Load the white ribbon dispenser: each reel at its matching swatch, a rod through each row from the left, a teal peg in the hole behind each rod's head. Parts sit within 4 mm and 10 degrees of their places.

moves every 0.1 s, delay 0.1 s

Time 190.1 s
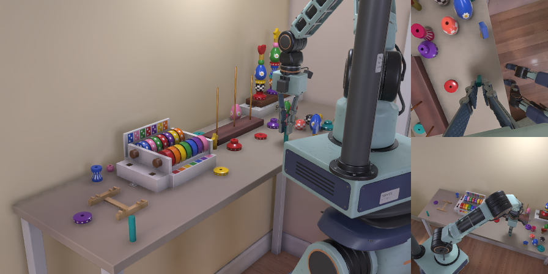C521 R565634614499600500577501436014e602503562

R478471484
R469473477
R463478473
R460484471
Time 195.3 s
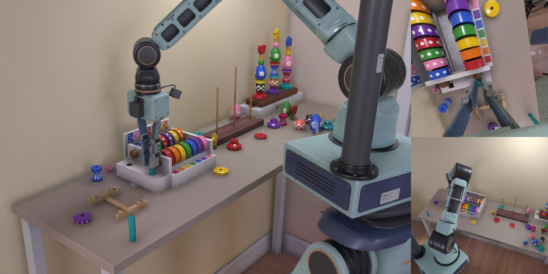C521 R463629535499600500577501436014e533506541

R500500500500500500508
hold
hold
R500498500
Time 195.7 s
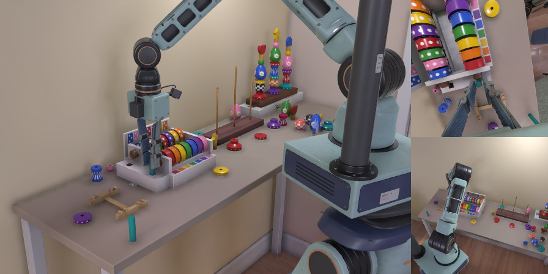C521 R464629536499600500577501436022e534505541

R500492500
R500484500
R500475500
R500471498
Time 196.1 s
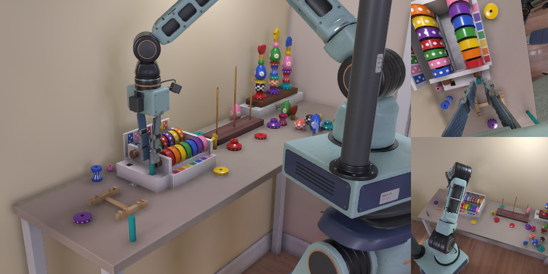C521 R464624535499600500577501436022e535504540

R499479487
R498491473
R496500459e492497487
R495502451500500500511
